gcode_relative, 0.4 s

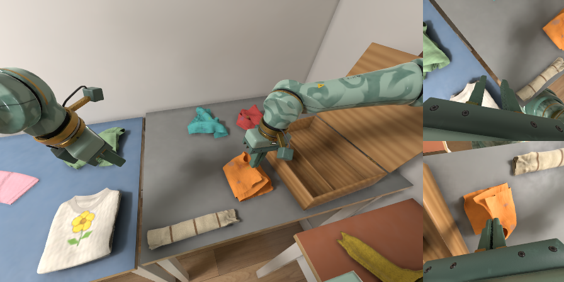R 436 -222 98, -1 16 -99, -6 99 16, 2. L 481 145 184, 22 -24 -94, -78 -62 -3, 29. Base. Head -14 46. Camera 173 -20 505, 68 -17 -72, -25 -97 0

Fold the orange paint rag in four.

T1 G91 G1 X1.4 Y-27.0 Z-26.3 A3.3 B0.0 C0.0 S0.8
